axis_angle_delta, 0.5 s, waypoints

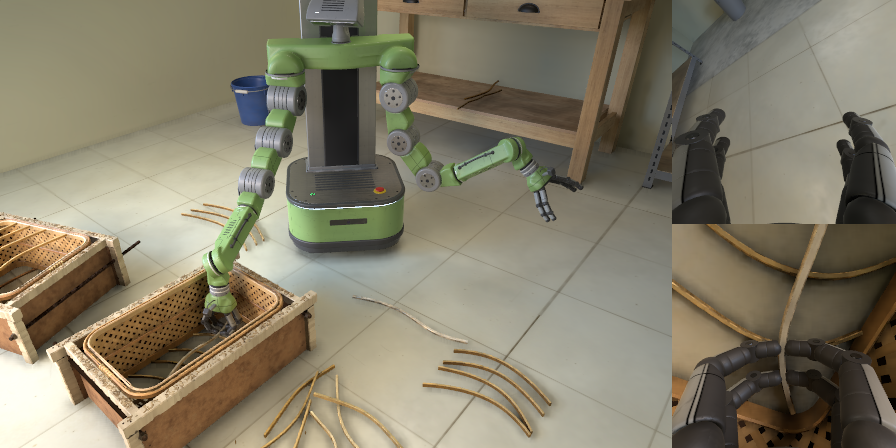R 611 -437 18, 11 -7 -99, -33 -94 3, 2, tips 19 -9 130, 18 8 130, -18 9 130, -18 -10 130. L 381 718 291, 38 66 -64, 47 -74 -48, 126, tips 18 74 147, 18 -74 147, -18 -74 147, -18 74 147. Camera 1859 -123 1130, -86 4 -51, 6 100 -3

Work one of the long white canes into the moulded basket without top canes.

right position: 0.1 0.0 0.0; rotation: -0.33 -0.94 0.02 0.1; gripper: 0.8; thumb: 0.0 -0.4 0.0; index: 0.0 0.3 0.0; middle: 0.0 0.3 0.0; ring: 0.0 -0.2 0.0
left position: 0.0 0.0 0.0; ring: 0.0 0.0 0.0
